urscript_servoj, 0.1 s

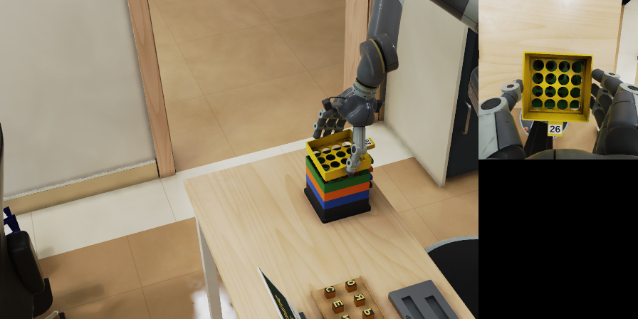R joints 58 76 91 133 108 -88 -3, 522 84 177, 33 5 -94, 30 -95 5, 123, tips 0 -76 177, 30 70 178, 0 70 178, -30 70 178. Torso joints 831. Base. Camera 706 1529 1340, 4 -77 -63, -100 0 -7
servoj([1.0058, 1.3333, 1.5896, 2.3281, 1.8917, -1.5432, -0.0549])
rq_move(49)
set_thumb([0.000, -0.076, 0.177])
set_index([0.030, 0.070, 0.178])
set_middle([0.000, 0.070, 0.178])
set_ring([-0.030, 0.070, 0.178])
set_torso([0.831])
set_base([0.000, 0.000, 0.0000])

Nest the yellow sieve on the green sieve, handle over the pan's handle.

servoj([0.9887, 1.3448, 1.5744, 2.3224, 1.8688, -1.5397, -0.0437])
rq_move(74)
set_thumb([0.000, -0.062, 0.179])
set_index([0.030, 0.061, 0.179])
set_middle([0.000, 0.062, 0.179])
set_ring([-0.030, 0.061, 0.179])
set_base([0.000, 0.000, 0.0001])
